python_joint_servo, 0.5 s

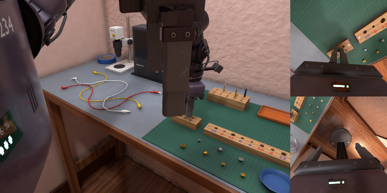R joints 158 14 -108 116 -54 59 -159, 306 19 318, 0 0 -100, 0 -100 0, 110. L joints -45 133 17 106 -48 19 141, 457 358 41, 0 0 -100, 7 -100 0, 9. Torso joints 716. Camera 264 -212 421, 8 87 -48, 99 -10 -2
right.servo_j([2.765, 0.237, -1.877, 2.020, -0.942, 1.027, -2.767])
right.gripper.move(0.110)
left.servo_j([-0.790, 2.325, 0.304, 1.843, -0.834, 0.325, 2.456])
left.gripper.move(0.009)
torso.move(0.716)

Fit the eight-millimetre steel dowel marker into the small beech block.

left.servo_j([-0.774, 2.322, 0.302, 1.851, -0.843, 0.331, 2.455])
left.gripper.move(0.007)
